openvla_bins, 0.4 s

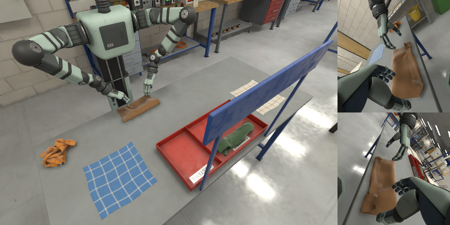R -286 -54 1025, 0 69 72, 100 -6 5, 66, tips 13 0 104, 18 78 105, 3 78 105, -11 78 103. L -129 -143 1107, 1 70 72, 34 -67 65, 66, tips 13 0 104, 18 -78 105, 3 -79 105, -11 -79 102. Base. Camera 770, -1 -69 -72

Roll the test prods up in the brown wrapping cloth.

133 132 117 130 163 162 208 128 128 128 128 128 128 128 128 128 128 128 128 140 130 119 128 95 94 207 128 128 128 128 128 128 128 128 128 128 128 128 128 128 128
